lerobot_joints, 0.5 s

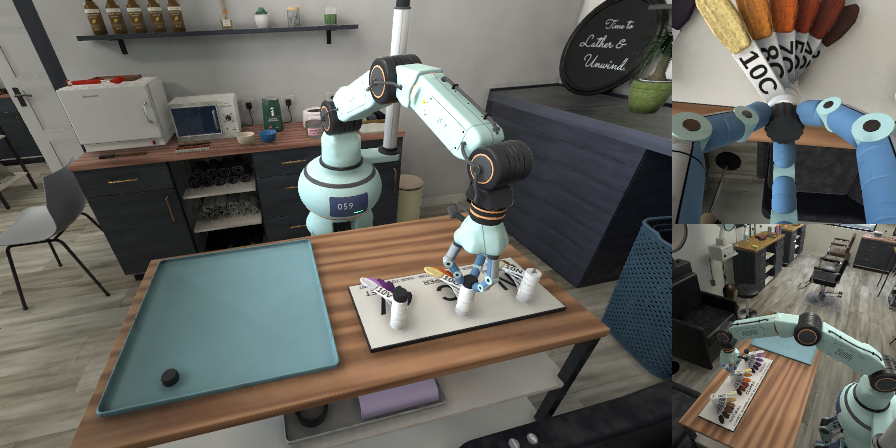R joints -10 55 52 -1 68 -56, 657 115 108, 0 0 -100, 40 92 0, 22, tips 0 -19 146, 17 9 146, -16 10 146. Torso joints 309. Base. Camera 1086 -251 567, -83 16 -53, 22 98 -3
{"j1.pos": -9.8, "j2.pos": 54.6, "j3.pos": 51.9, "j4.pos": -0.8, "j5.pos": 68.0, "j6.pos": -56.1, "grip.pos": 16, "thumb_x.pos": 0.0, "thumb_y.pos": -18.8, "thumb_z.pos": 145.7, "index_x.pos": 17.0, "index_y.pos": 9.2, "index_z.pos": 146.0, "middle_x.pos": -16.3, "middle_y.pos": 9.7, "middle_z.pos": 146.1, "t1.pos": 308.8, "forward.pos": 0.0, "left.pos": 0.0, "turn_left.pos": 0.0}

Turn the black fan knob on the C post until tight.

{"j1.pos": -9.9, "j2.pos": 54.8, "j3.pos": 51.7, "j4.pos": -1.2, "j5.pos": 68.1, "j6.pos": 0.4, "grip.pos": 5, "thumb_x.pos": 0.0, "thumb_y.pos": 3.2, "thumb_z.pos": 133.7, "index_x.pos": -13.0, "index_y.pos": -6.9, "index_z.pos": 126.0, "middle_x.pos": 11.7, "middle_y.pos": -7.3, "middle_z.pos": 126.0, "t1.pos": 308.8, "forward.pos": 0.0, "left.pos": -0.1, "turn_left.pos": 0.0}
